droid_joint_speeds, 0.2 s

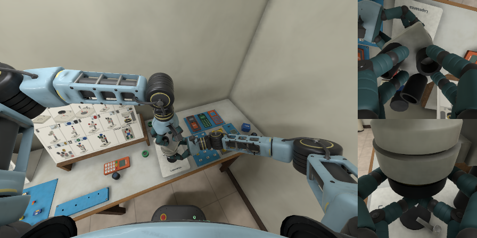R joints 59 40 -102 89 -10 37 145, 392 30 905, -10 96 -26, 99 12 5, 63, tips 18 -39 130, 19 39 131, -19 6 124, -19 -5 123. L joints 104 29 -98 116 -80 83 -152, 374 42 1059, 1 -1 -100, -52 85 -1, 19, tips 20 18 130, 19 -18 130, -19 -19 131, -19 26 132. Torso joints 764. Base. Head 0 50. Camera 132 0 1460, 64 0 -77, 0 -100 0

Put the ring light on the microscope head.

[0.00, 0.00, 0.00, 0.00, 0.00, 0.00, 0.00, 0.57, 0.000, 0.000, 0.000, 0.000, 0.000, 0.000, 0.000, 0.000, 0.000, 0.000, 0.000, 0.000, 0.09, 0.00, -0.03, -0.02, 0.08, -0.02, 1.45, 0.59, -0.004, 0.010, 0.001, 0.000, -0.005, 0.002, 0.000, -0.006, 0.001, 0.000, -0.005, 0.001, -0.001, 0.000, 0.000, 0.00, 0.00, 0.00]
